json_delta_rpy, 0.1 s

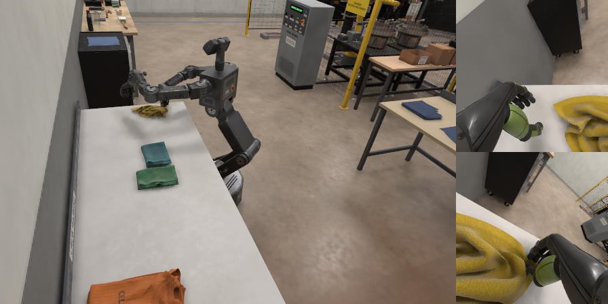R 466 83 835, -3 4 -100, 60 -80 -5, 9, tips 16 40 120, 21 62 124, 4 65 123, -13 64 122, -27 66 109. L 599 284 963, -4 0 -100, -100 8 4, 44, tips 15 -17 124, 21 -76 125, 4 -77 125, -13 -77 121, -28 -79 109. Base. Camera -919 1856 2001, 33 -75 -58, -89 -45 8

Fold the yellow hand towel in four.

{"right": {"position": {"x": -0.6, "y": 0.3, "z": 0.2}, "rotation": {"roll": 0.3, "pitch": 0.0, "yaw": 0.0}, "grip": 0.05, "thumb": {"thumb_x": -0.1, "thumb_y": 2.1, "thumb_z": -0.2}, "index": {"index_x": 0.0, "index_y": -1.7, "index_z": -0.4}}}
